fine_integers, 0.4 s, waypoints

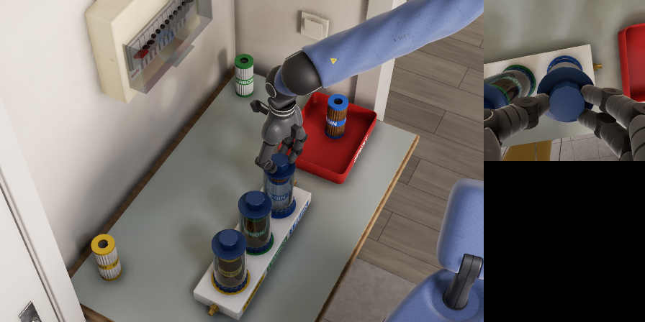R 628 -34 1087, 2 0 -100, 24 -97 1, 32, tips 0 -27 175, 15 28 177, -15 26 177. Camera -287 648 2472, 54 -34 -77, -55 -84 -1
62753,-3410,108678,31127,3851,241,3182,0,-2713,17483,1517,2843,17738,-1517,2595,17663

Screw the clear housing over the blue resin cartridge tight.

62862,-3241,108678,30179,-8763,182,1713,0,37,16330,1517,435,16939,-1517,503,16954
